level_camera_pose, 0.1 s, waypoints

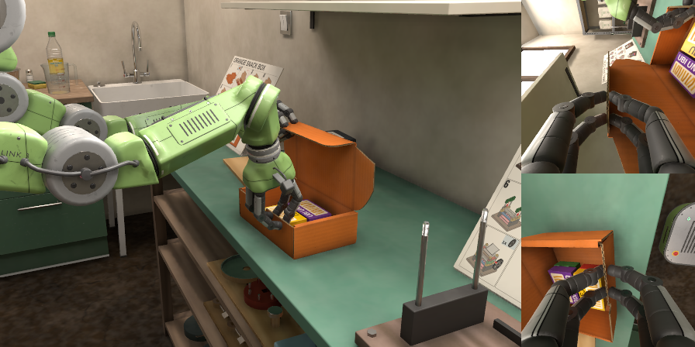R 26 407 916, 15 95 26, -88 25 -40, 0, tips 18 -8 144, 18 6 143, -18 6 144, -18 -8 144. L 56 264 1089, 79 -3 -61, 5 100 2, 0, tips 19 7 144, 18 -8 144, -18 -6 144, -18 8 144. Base. Camera 470, 0 32 95, 100 1 0
R506602479515595526412525460000t500500500i500500500m500500500r500500500 L514566522579497439505600502000t500500500i500500500m500500500r500500500 B500500500

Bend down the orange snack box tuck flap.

R507602479514596525411524460000t500510495i500488494m500487494r500516492 L514569523577487438526596513000t500495497i500517491m500511495r500485493
